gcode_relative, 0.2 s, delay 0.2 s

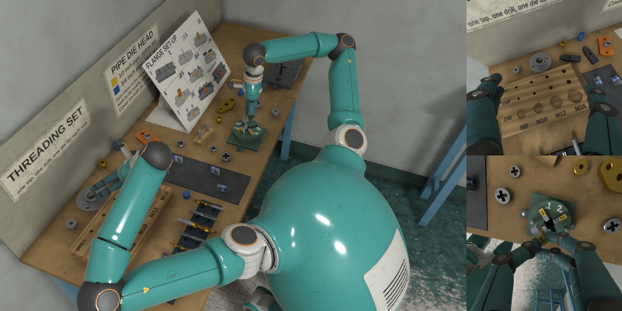R 428 -197 125, 0 1 -100, 61 -80 -1, 0, tips 0 -11 145, 12 9 145, -12 -6 134. L 470 299 199, 66 11 -75, 0 -99 -14, 126, tips 0 75 145, 12 -74 147, -12 -74 147. Base. Camera -174 567 980, 45 -50 -74, -74 -67 0

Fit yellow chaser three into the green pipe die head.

T1 G91 G1 X-1.0 Y-6.7 Z-16.4 A-0.2 B0.3 C-1.2 S0.0
